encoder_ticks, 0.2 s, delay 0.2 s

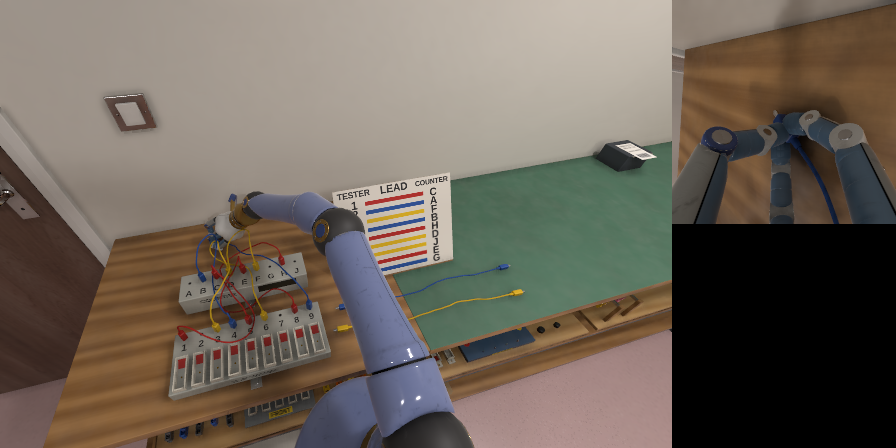R joints 0 73 38 54 3 28 121, 746 328 821, 36 62 -70, -34 -61 -72, 2, tips 0 -4 142, 11 1 145, -11 3 145. Torso joints 480. Base. Head -15 44. Camera 20 130 1509, 70 -19 -69, -26 -97 0
2045,2876,2476,2662,2079,2367,3423,2,0,-4,142,11,1,145,-11,3,145,480,0,0,2048,1876,2548

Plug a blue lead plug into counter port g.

2054,2871,2500,2665,2036,2373,3454,17,0,9,133,-19,-10,122,17,-9,124,480,0,0,2048,1876,2548
